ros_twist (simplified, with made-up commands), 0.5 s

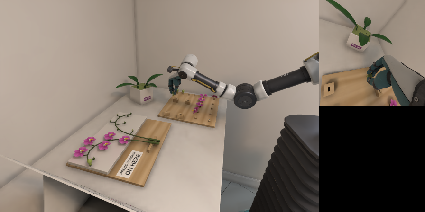R 623 -435 916, 1 0 -100, 60 -80 1, 6, tips 15 35 124, 24 56 126, 6 56 125, -10 43 56, -22 42 51. Base. Camera 561 556 1333, 13 -88 -46, -99 -15 2

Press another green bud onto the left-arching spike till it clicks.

twist: {linear: {x: 0.006, y: 0.002, z: -0.002}, angular: {x: 0.00, y: 0.00, z: 0.00}}
gripper: {position: 0.000}
thumb: {thumb_x: 0.000, thumb_y: 0.000, thumb_z: 0.000}
index: {index_x: 0.000, index_y: 0.000, index_z: 0.000}
middle: {middle_x: 0.000, middle_y: 0.000, middle_z: 0.000}
ring: {ring_x: 0.000, ring_y: 0.000, ring_z: 0.000}
little: {little_x: 0.000, little_y: 0.000, little_z: 0.000}
cmd_vel: {linear: {x: 0.115, y: 0.103}, angular: {z: 0.410}}
